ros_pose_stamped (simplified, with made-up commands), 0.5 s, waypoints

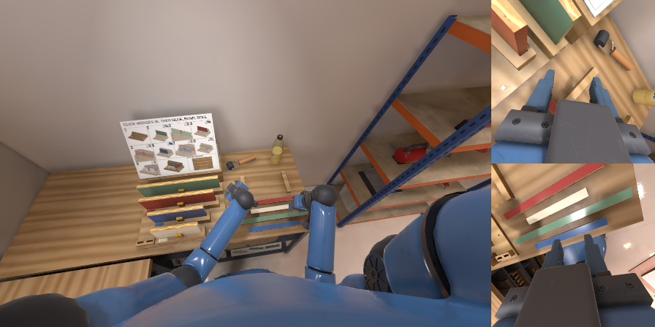R 374 -272 175, 23 14 -96, -23 -96 -19, 36. L 536 -11 131, 66 17 -74, 56 -76 33, 58. Base. Camera 102 -11 933, 58 -9 -81, -15 -99 0
right_pose: {position: {x: 0.3735, y: -0.2720, z: 0.1749}, orientation: {x: -0.983, y: 0.124, z: -0.105, w: 0.082}}
right_gripper: {position: 0.0356}
left_pose: {position: {x: 0.5355, y: -0.0105, z: 0.1311}, orientation: {x: 0.866, y: 0.344, z: 0.361, w: 0.045}}
left_gripper: {position: 0.0577}
base: {forward: 0.0000, left: 0.0000, turn_left: 0.000}

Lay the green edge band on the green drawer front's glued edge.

right_pose: {position: {x: 0.3898, y: -0.3408, z: 0.1100}, orientation: {x: -0.893, y: 0.444, z: -0.026, w: 0.070}}
left_pose: {position: {x: 0.4578, y: -0.0001, z: 0.0808}, orientation: {x: 0.792, y: 0.594, z: 0.142, w: 0.015}}
left_gripper: {position: 0.0498}
base: {forward: 0.0000, left: -0.0001, turn_left: 0.000}
